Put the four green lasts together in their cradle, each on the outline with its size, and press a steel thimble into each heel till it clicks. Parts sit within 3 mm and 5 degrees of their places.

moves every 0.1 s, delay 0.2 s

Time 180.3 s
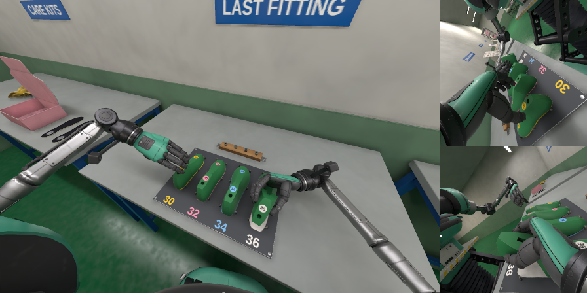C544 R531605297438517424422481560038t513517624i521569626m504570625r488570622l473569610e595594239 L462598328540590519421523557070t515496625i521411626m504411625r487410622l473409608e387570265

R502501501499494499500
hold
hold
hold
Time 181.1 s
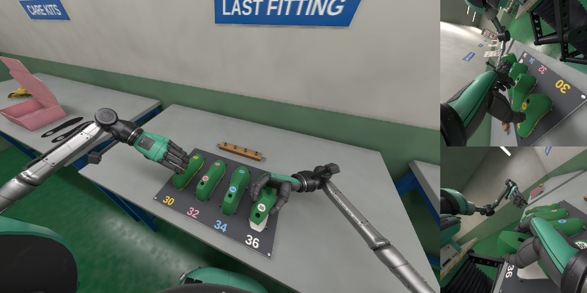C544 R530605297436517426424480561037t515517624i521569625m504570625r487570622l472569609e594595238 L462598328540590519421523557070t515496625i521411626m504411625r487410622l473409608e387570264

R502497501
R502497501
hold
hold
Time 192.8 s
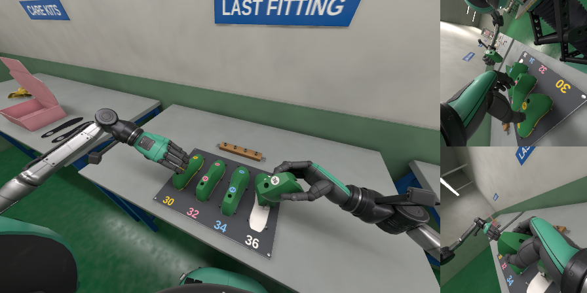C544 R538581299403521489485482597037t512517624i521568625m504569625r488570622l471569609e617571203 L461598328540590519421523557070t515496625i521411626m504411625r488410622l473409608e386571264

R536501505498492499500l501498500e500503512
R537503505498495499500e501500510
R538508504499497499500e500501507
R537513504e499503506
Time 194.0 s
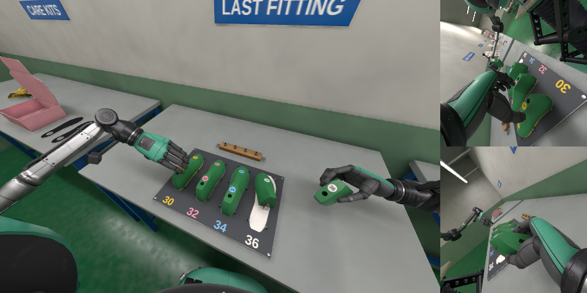C544 R580597303407523470467488594037t512517624i521568625m504570625r488570622l472570609e616576216 L461598328540590519421523557070t515496625i521411626m504411625r488410622l473409608e386571264

R503514500
R501509500
R499504500
hold
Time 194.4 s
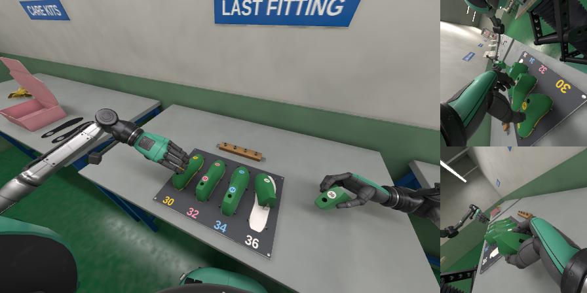C544 R584606304407523470467488594037t512517624i521568625m504570625r488570622l472570609e614579219 L461599328540590519421523557070t515496625i521411626m504411625r488410622l473409608e386571264

hold
hold
R500504500t500527493i500490497m501493498r500496499l501498499
R500508500t500523495i500492498m500494498
R500510500t499520496i500493499m500495499
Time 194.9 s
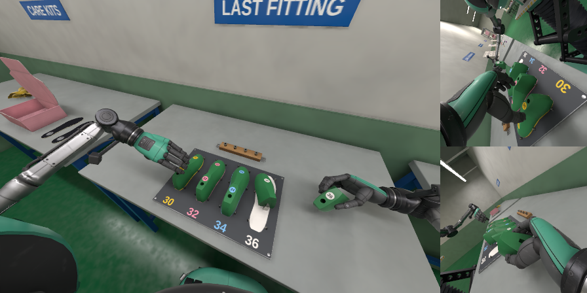C544 R583607304407523470467488594037t512517624i521568625m504570625r488570622l472570609e613580219 L461599328540590519421523557070t515496625i521411626m504411625r488410622l473409608e386571264

R500508500t499519497i500495499r500497499l501499500
R503506501t499517497m500496499
R506503503501500498500t499516497i500496499
R509503504501500496500r500498499l501499500
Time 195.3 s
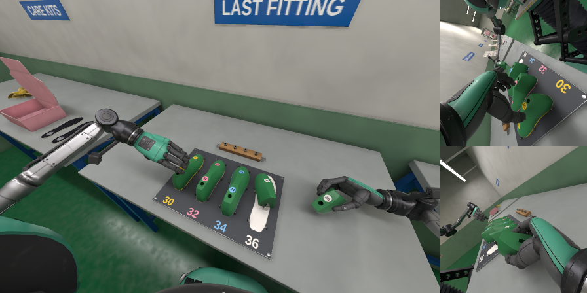C544 R583610304407523470467488594038t512516624i521569625m503570625r488570622l472570609e612582220 L461599328540590519421523557070t515496625i521411626m504411625r488410622l473409608e386571264

R511504504502500495500t498515498
R511504504502500494500t498514498
R510504504503500492500l500499500
R509504504504500491500t497513498r501498500
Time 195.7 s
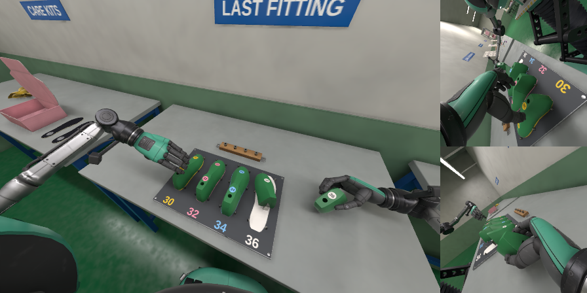C544 R587612305408527470466488593038t513516624i522569625m503570626r488571622l473570609e613581223 L462599328540590519421523557070t515496625i521411626m504411625r487410622l473409608e386571264

R508505504504500491500
R506505503504500490500m501496499
R505504503504500490500
R505503502504500491500
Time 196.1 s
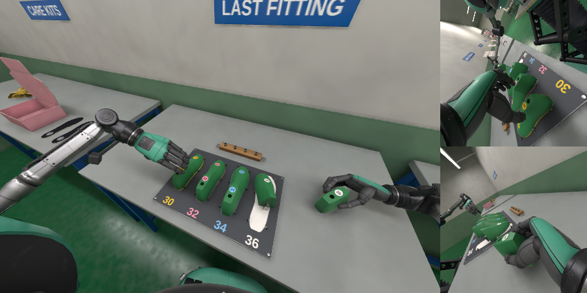C544 R591614307412539472465488593039t513516624i522569625m503570626r488571622l473570609e614579225 L462599328540590519421523557070t515496625i521411626m504411625r488410622l473409608e386571264

R504503501504500492500
R503502501503500494500
R502503501502500495500
R502502500
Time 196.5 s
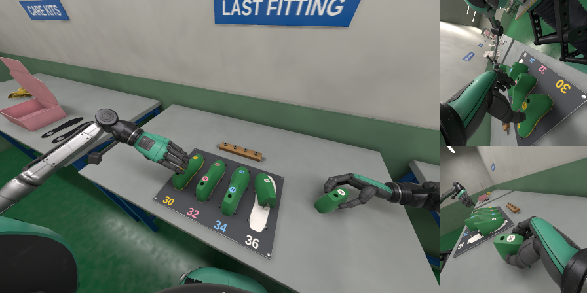C544 R593616308418551474463487592039t511516624i522569625m504571626r489571622l473570609e615578224 L462599328540590519421523557070t515496625i521411626m504411625r488410622l473409608e386571264

hold
hold
R501502500
Rt498509499i499496500m500496499
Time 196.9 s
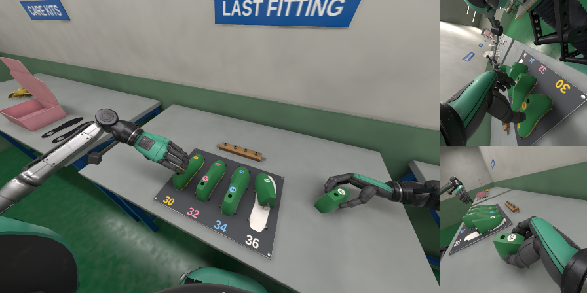C544 R594616308420555475462487592039t513517624i522570625m504571626r489571622l473570609e616577223 L462599328540590519421523557070t515496625i521411626m504411625r488410622l473409608e387571264

Rt499503500i500499500m500499500r500499500
Rt500499500i500501500m500501500r500501500l500501500
R500501500t500499500m500501500r500502500l500502500
Rt499498500i500502500m500502500r500502500l500503500
Rt499498500i500502500m500503500r500503500l500503500
R500499500t500495500i500507500m500507500r500507500l500507500
R500494500t501491500i500512500m500512499r500512500l500514500
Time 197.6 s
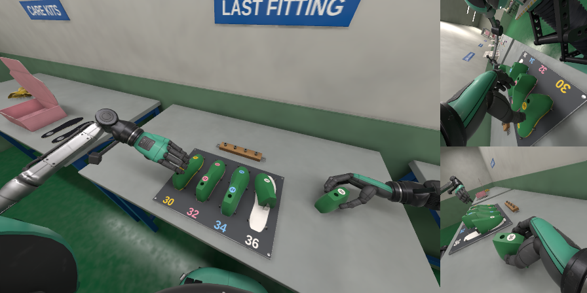C544 R594616308420555475462487592043t513515625i522572626m504572626r489573622l473572609e615577223 L461599328540590519421523557070t515496625i521411626m504411625r487410622l473409608e386571264

R499487500t502487500i499516500m500515499r499513500l500517499
R495476500502498498500t501485500i499517500m500517500r499516500l499517497e508488495
R489467501504495494500t501487500i499514500m500514500r499515499l499512496e511484495
R476464503508489488500t501494500e510483500
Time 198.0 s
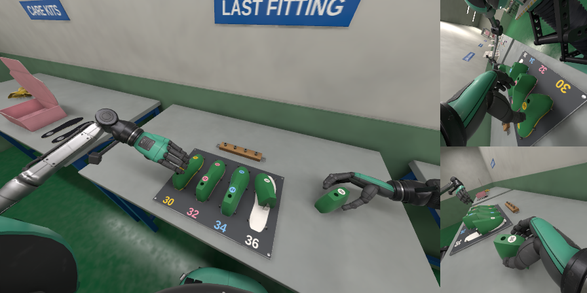C544 R594614308420555475462487592063t514506625i522584626m504585626r488584622l473586609e616576222 L461598328540590519421523557070t515496625i521411626m504411625r488410622l473409608e386571264

R463467504512483483500l500503499
R453476504516479479500l501500500
R449486504519478477500
R448493503521478478500l500501500
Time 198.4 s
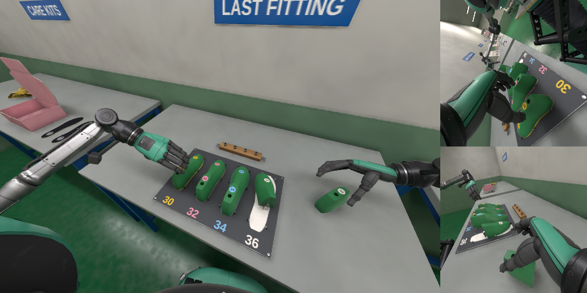C544 R585601309434569470447485583089t515495625i521598626m504598626r487599621l472598605e620570223 L461598328540590519421523557070t515496625i521411626m504411625r488410622l473409608e386571264

R449496503522478480500l499501500
R449498502524479482500
R449500502525479483500l499500500
R451506500525480485500l500501500
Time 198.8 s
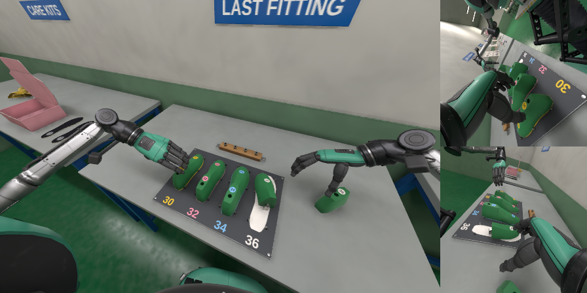C544 R565598311469593478419487557088t515495625i521598626m504598626r487599621l472599605e618571230 L462598328540590519421523557070t515496625i521411626m504411625r487410622l473409608e386571264

R455512500524482488500
R466514500519487492500
R477512500513491495500
R489508499507495498500
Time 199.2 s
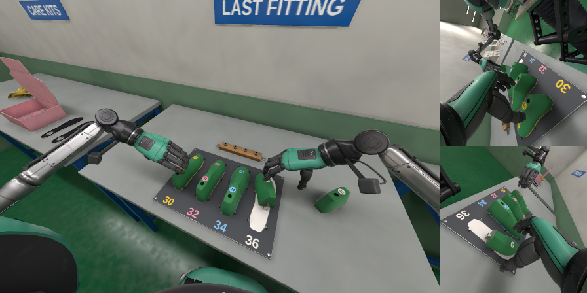C544 R546601313494600507404492527088t515495625i521598626m504598626r487599621l472599605e614575236 L462598328540590519421523557070t515496625i521411626m504411625r488410622l473409608e386571264

hold
hold
hold
hold
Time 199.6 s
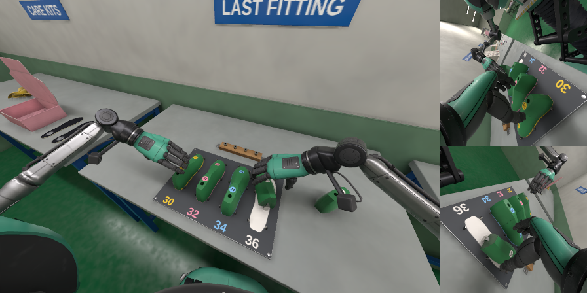C544 R540605313497598519402494517088t515495625i521598626m504598626r487599621l472599605e612577237 L461598328540590519421523557070t515496625i521411626m504411625r488410622l473409608e386571264

hold
R501500501
hold
hold
R500500500
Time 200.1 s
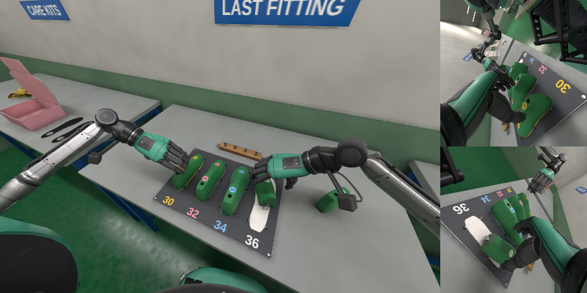C544 R540605313497598519402494518088t515495625i521598626m504598626r487599621l472599605e612577237 L461598328540590519421523557070t515496625i521411626m504411625r488410622l473409608e386571264

hold
R500501499t500501500i500499500m500498500r500496500
R499504499t500504500i500497500m500496500r500494500l500499501
R499508499m500496500r500494500
R499515499t500503500i500497500m500496500r500494500l500498501
R499521499t500503500i500497500m500496500r500494500l500495502
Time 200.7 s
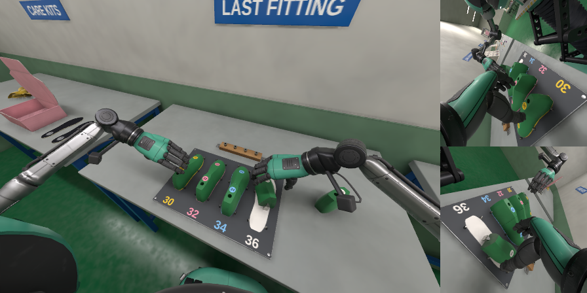C544 R540606313497598519402494518083t515498625i521596626m504596626r487594621l472599605e612577237 L461598328540590519421523557070t515496625i521411626m504411625r487410622l473409608e386571264

R499524500t500503500m500496500r500494500l500495502
R500524500i500497500m500495500r500494500l500495502
R500519500t499503500m500495500r500494500l500494501
R500512499i500497500m500495500r500495500l500495500
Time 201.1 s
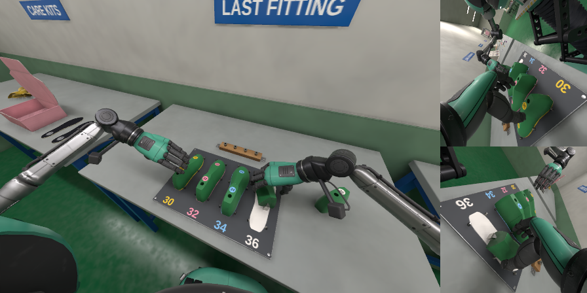C544 R540614313497598518402494518075t516501625i521593626m504591626r488587621l473591609e611579235 L461598328540590519421523557070t515496625i521411626m504411625r487410622l473409608e386571264

R500506499t500503500m500495500r500495500l500497500
R500502500i500497500m500495500r500495500l499501499
Rt500502500m500495500r500495500l499503498
Rt500503500i500497500m500495500r500495500l499504498
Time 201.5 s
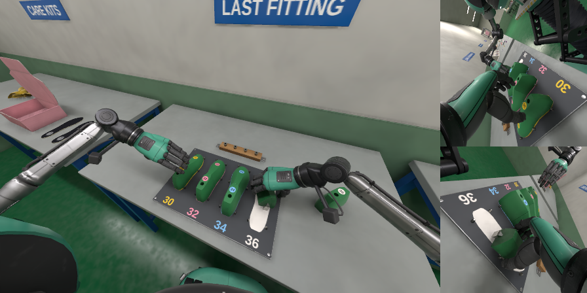C544 R540619313497598519402494518068t515504625i521589626m504585626r488581621l474582611e611581233 L461598328540590519421523557070t515496625i521411626m504411625r488410622l473409608e386571264

Rm500495500r500496500l499508498
Rt500503500i500497500m500498500r500500501
Rt500503500m500500499r500501500
Rt500503499i500497499
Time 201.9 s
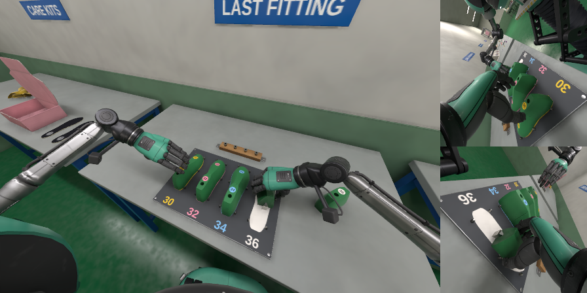C544 R540619313497598519402494518061t515507625i521586626m504580626r488576621l473586610e611581233 L462598328540590519421523557070t515496625i521411626m504411625r488410622l473409608e386571264

Rt500503500i500497500
Rt500504500i501496500
Rt500505500i501495500
hold
Rt500504499
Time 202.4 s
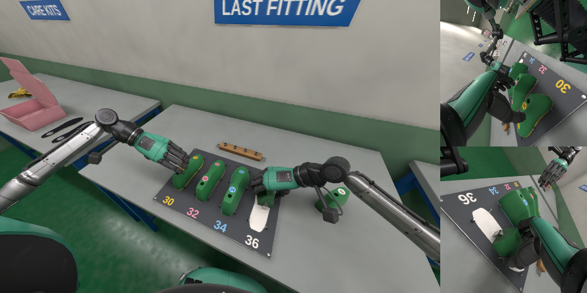C544 R540619313497598519402494518055t515511625i521582626m504581625r488577621l473590609e611581233 L461598328540590519421523557070t515496625i521411626m504411625r488410622l473409608e386571264

Rt501515498i499492499m500496500r500498500
Rt502526495i499486498m500493499r500497500l500499500
Rt502530494i499484498m500492499r500496500
Rt502530493i500482497m500490498l500499500
Rt502530493r500496499l500498501
Rm500490498
Ri499482497r500496499
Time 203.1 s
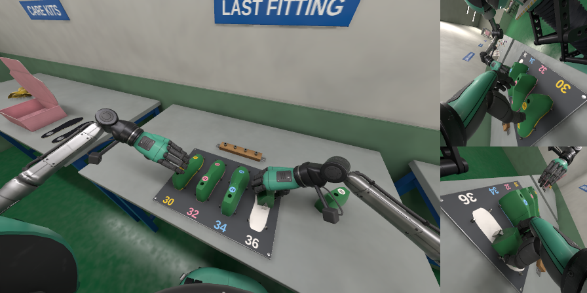C544 R540619313497598519402494518049t515515624i521580625m504579625r487576622l473589609e611581233 L461598328540590519421523557070t515496625i521411626m504411625r488410622l473409608e386571264

R499500500500502500500l500501500
R499499500500504499500
R499499501499506498500
R499499502499507497500
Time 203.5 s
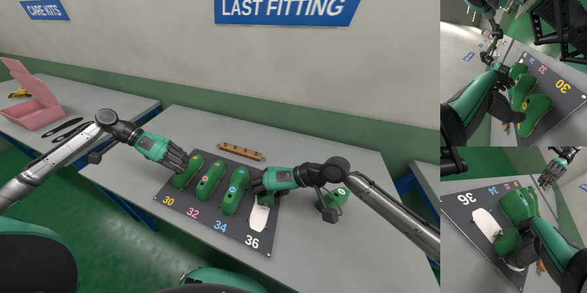C544 R540619313498598519402494519049t515515624i521579625m504579625r487576621l473588610e611581233 L461598328540590519421523557070t515496625i521411626m504411625r487410622l473409608e386571264

R499499502500507497500
R499500503500507498500
R499501502499506498500
R499500501499505498500
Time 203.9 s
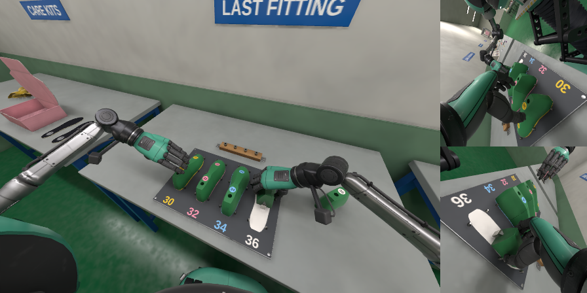C544 R540619313503598518404498528049t515515624i521580625m504579625r487575621l473588610e610581234 L462598328540590519421523557070t515496625i521411626m504411625r488410622l473409608e386571264

R500501501
R500502500
hold
hold
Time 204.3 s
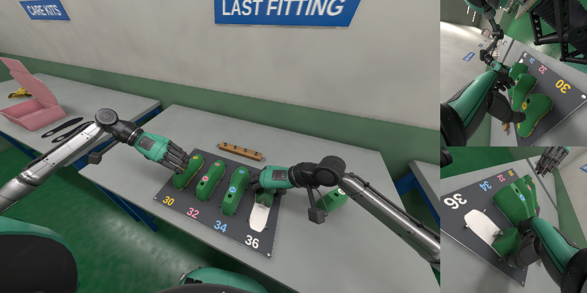C544 R539619314506598516406500534049t515515624i521579625m504579625r487575621l473588610e610582235 L462598328540590519421523557070t515496625i521411626m504411625r487410622l473409608e386571264

R500501500t501517497i500490499m500495499r500498500
Rt500502500i500499500m500499500r500499500l500501500
Rt500499500i500501500m500501500r500501500
Rt500499500i500502500m500502500r500502500l500502499
Rt500499500i500502500m500502500r500503500l500502499
R501499500t500498500i500503500m500503500r500503500l500503499
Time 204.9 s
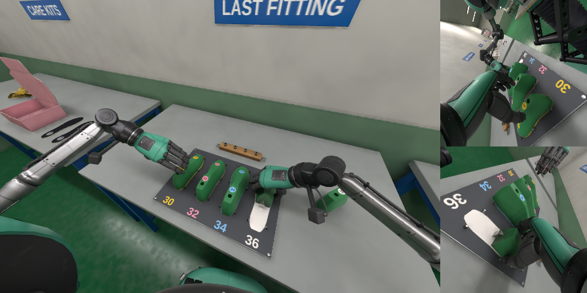C544 R539619314506598516406500534053t515513625i521581625m504580625r487576621l472588609e610582235 L462598328540590519421523557070t515496625i521411626m504411625r487410622l473409608e386571264

R500494500t500492500i500508500m500508500r500508501l500507497
R500488500500501500500t500488500i500511500m500512500r500514500l500511496
R501477500t500491500i500508500m500508500l500508496
R504467499499502500500i500503500l500502499
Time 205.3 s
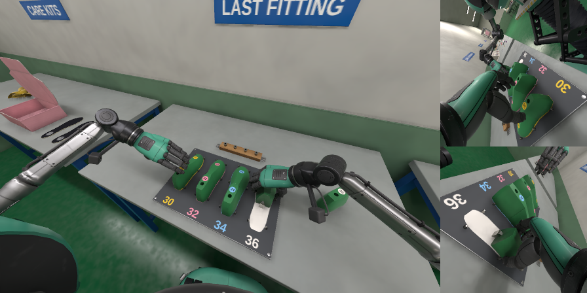C544 R539618314506598516406500534064t515508625i521587625m504586625r487582622l472594607e610582235 L461598328540590519421523557070t515496625i521411626m504411625r487410622l473409608e386571264

R514462499497506501500l500498501
R528465498493511502500i500499500l500497502
R546473496490518505500t500501500l500496502
R559483494488524508500l500497501
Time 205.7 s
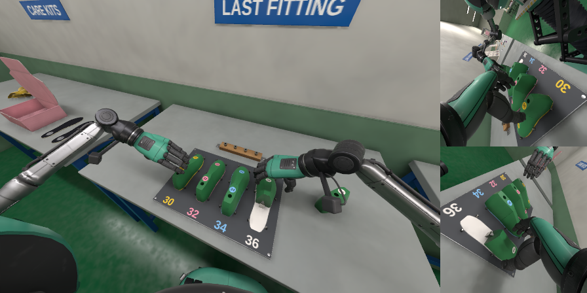C544 R543605313506599513408500540076t515501625i521593625m504592625r487592621l472598605e612578236 L462598328540590519421523557070t515496625i521411626m504411625r488410622l473409608e386571264

R567492493487528509500l500498501
R569499493487528510500l500498501e521462460
R567507493488527511500e518457461
R562512493490525511500l500499500e513456467
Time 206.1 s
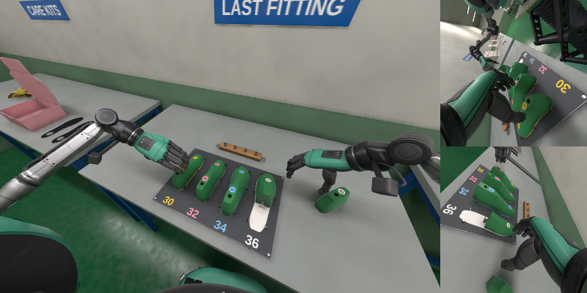C544 R564599311498600498424500565075t515502625i521592625m504592625r487592621l472595607e621567225 L461598328540590519421523557070t515496625i521411626m504411625r488410622l473409608e386571264

R548514494493519509500e508464478
R532512496496512506500l500501500e504476488
R516508498498506502500e502488494
Re501495498
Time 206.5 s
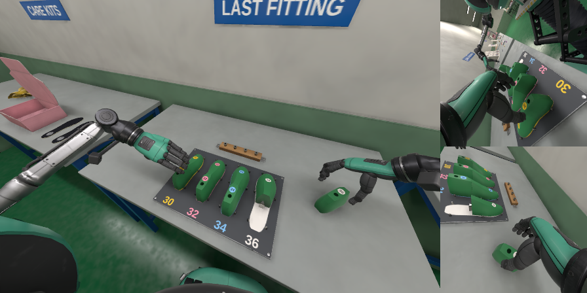C544 R589603307479597487452501588075t515502625i521592625m504592625r487592621l472593607e626550212 L461598328540590519421523557070t515496625i521411626m504411625r487410622l473409608e386571264

hold
R499500500500500500500
R500501499t500502500i500498500m500497500r500496501l500499501
R500504499t500504500i500495500m500495500r500494501l500497501
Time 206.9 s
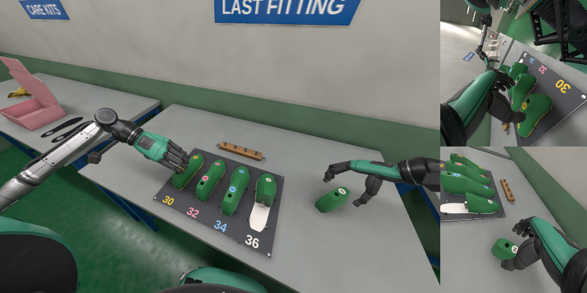C544 R592604307478597487455501589075t515502625i521592625m504592625r487592621l472594607e627547210 L461598328540590519421523557070t515496625i521411626m504411625r487410622l473409608e386570264

R500507499m500495500l500496501
R499513500t500504500i500495500m500495500r500495500l500494501
R499518500t499504500i500495500m500495500r500495500l500497500
R499520500500500501500t499504500i500495500m500495500r500495500l500500499
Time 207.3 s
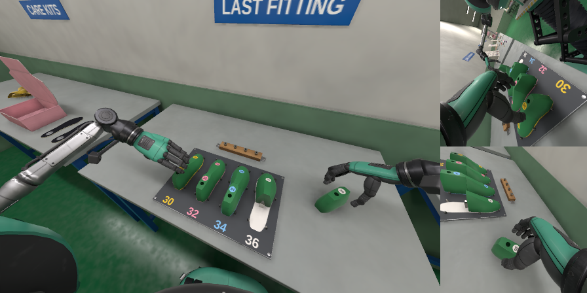C544 R592606307477597487455501589068t516505625i521588625m504587625r487587622l473589609e627547210 L461598328540590519421523557070t515496625i521411626m504411625r488410622l473409608e386570264

R500519500t500504500i500495500m500495500r500495500
R500516500t500504500i500495500m500495500r500495500l499503498
R500510500t500504500i500495500m500495500r500495500l499503498
R500505500t500504500i500495500m500495500r500495500l499508498
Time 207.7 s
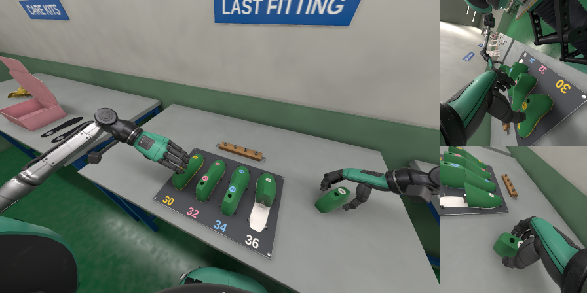C544 R591614306477596487455501589056t515510625i521581625m504581625r487580622l474583611e625554210 L461598328540590519421523557070t515496625i521411626m504411625r488410622l473409608e386570264

Rt500504500i500495500m500495500r500494500
Rt500504500i500495500m500495500r500494500
Rt500505500i500495500m500495500r500494500
Rt500505500i500495500m500495500r500494500
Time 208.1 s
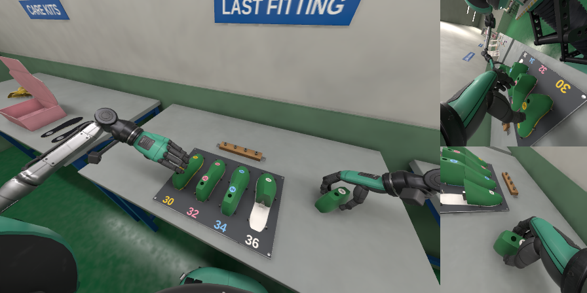C544 R591616307477596487455501589045t515515625i521575625m504574625r487573622l473589609e625556210 L461598328540590519421523557070t515496625i521411626m504411625r488410622l473409608e386570264

Rt500501500i500499500m500499500r500496500
Rt501513498i500495499m500498499r500497499
Rt501525494i500489497m500496498r501496499l500499500
Rt502532491i500485496m500493497r501495498
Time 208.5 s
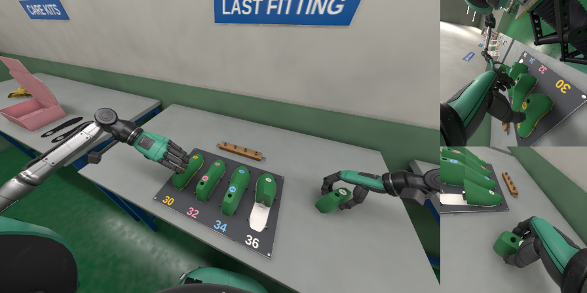C544 R591616307477596487455501589042t515515625i521572626m504572626r487569622l473590609e625556210 L461598328540590519421523557070t515496625i521411626m504411625r488410622l473409608e386570264

Rl500499500
Rt501531492i500483496m500491498l500498501
hold
R500499500r500496499
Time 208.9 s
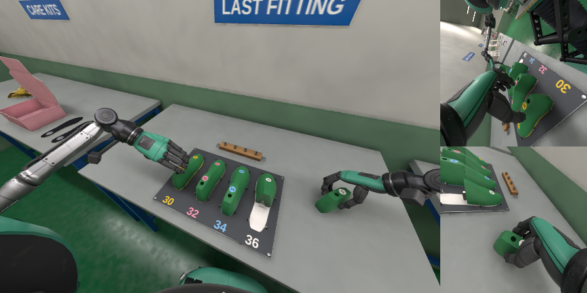C544 R591616307477596487455501589038t516518624i521572625m504571625r488569622l473589609e625556210 L461598328540590519421523557070t515496625i521411626m504411625r488410622l473409608e386570264

R498494499500499500500l500501500
R494487499500498500500
R481475497500494500500
R466464494500488500500
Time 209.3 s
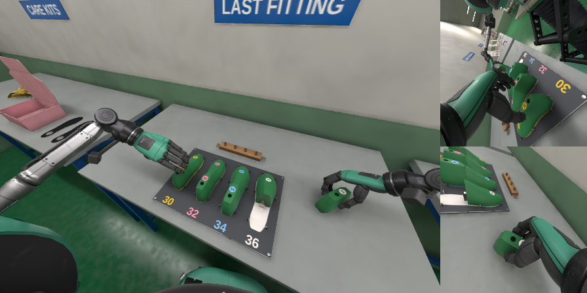C544 R591615306477596487454501589038t516518624i521571626m503571625r487569622l472588610e625555210 L461598328540590519421523557070t515496625i521411626m504411625r488410622l473409608e386570264

R450459490500483500500
R439459487500479500500
R434464486500478500500
R433471487500477500500
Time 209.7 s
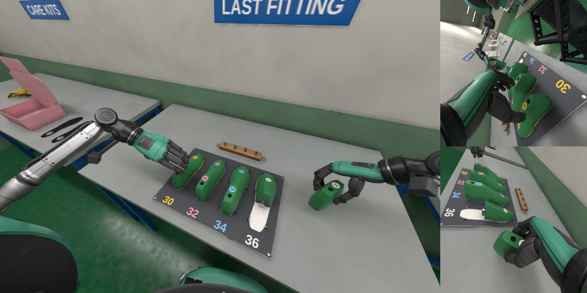C544 R575601303480596483439501579038t516518624i521571626m503571625r487569622l472588610e625555213 L461598328540590519421523557070t515496625i521411626m504411625r488410622l473409608e386570264

R433482487500477501500
R434491487500477501500
R440497488500480501500t500530491m501491497r501495499
R449500489500483500500
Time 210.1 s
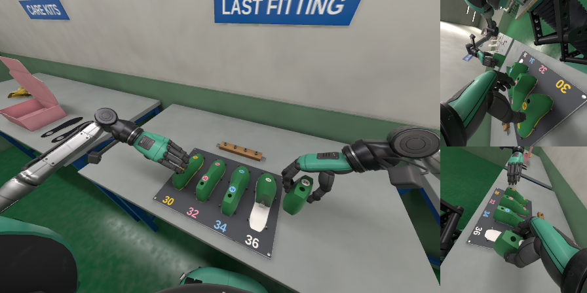C544 R548591298486596477417501555038t516518624i521571626m503571625r487569622l472588610e620568228 L461598328540590519421523557070t515496625i521411626m504411625r487410622l473409608e386570264

R466506493500489500500
R482513496500494501500
R494522498
R499529499
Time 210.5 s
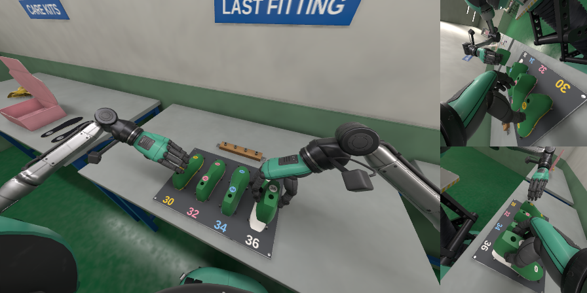C544 R530593294492596475407501536038t516518624i522571626m504571625r488570622l472588610e611576243 L462598328540590519421523557070t515496625i521411626m504411625r488410622l473409608e386570264

R500526500501500500500
R500517500
R500508500
hold
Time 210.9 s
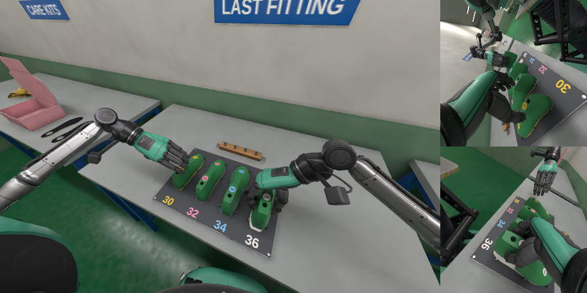C544 R529603294491596475406501535038t516518624i522571626m504571625r488570622l472588610e609580240 L461598328540590519421523557070t515496625i521411626m504411625r487410622l473409608e386570264

hold
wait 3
R500498500
hold
hold
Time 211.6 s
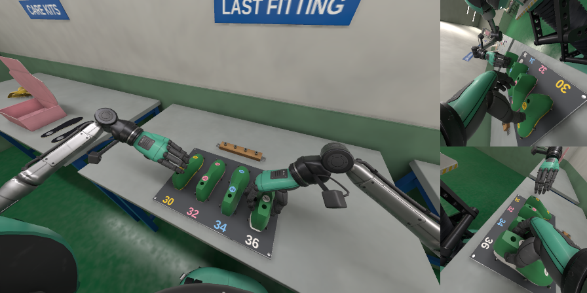C544 R529605294491596475406501535038t516518624i522571626m504571625r488570622l472588610e610580239 L461598328540590519421523557070t515496625i521411626m504411625r488410622l473409608e386570264

hold
R500499501
R501500502
R502500504499500501500
R502500505
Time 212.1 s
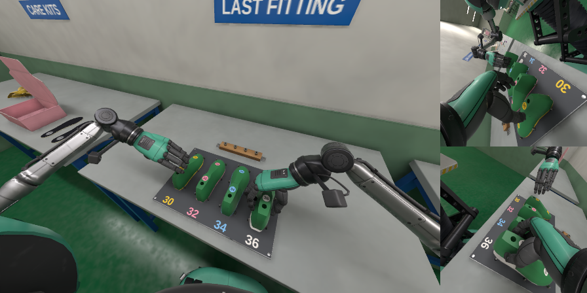C544 R529604294491596475406501535038t516518624i522571626m504571625r488570622l472588610e610580239 L461598328540590519421523557070t515496625i521411626m504411625r487410622l473409608e386570264

R502501504
R501503502
R501504501
R500505500
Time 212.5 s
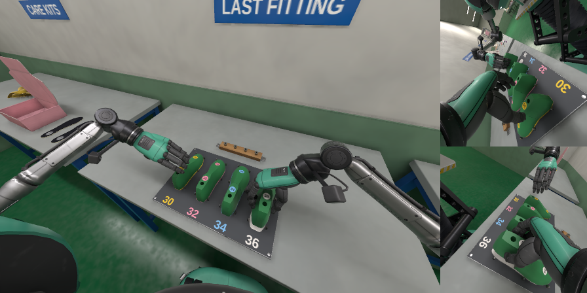C544 R530605296490596474406500535038t516518624i522571626m504571625r488570622l472588610e609580240 L461598328540590519421523557070t515496625i521411626m504411625r487410622l473409608e386570264

R500505500
R500505500
R500505500
R500505499
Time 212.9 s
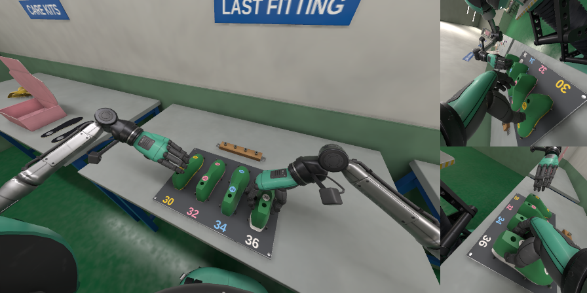C544 R530608296490596474406500535038t516518624i522571626m504571625r488570622l472588610e609581239 L461598328540590519421523557070t515496625i521411626m504411625r488410622l473409608e386570264

R500505499
R500505500
R500505500
R500505500
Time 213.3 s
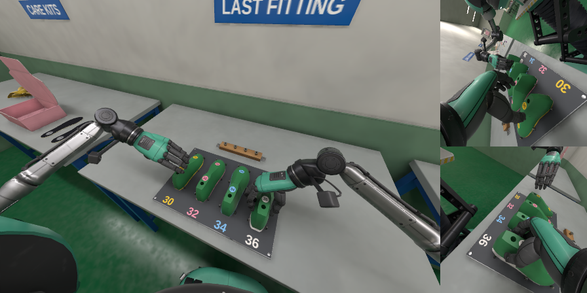C544 R530610296490596474406500535038t516518624i522571626m504571625r488570622l472588610e609581239 L461598328540590519421523557070t515496625i521411626m504411625r487410622l473409608e386570264

R500505500
R500505500
R500504500
R500504500
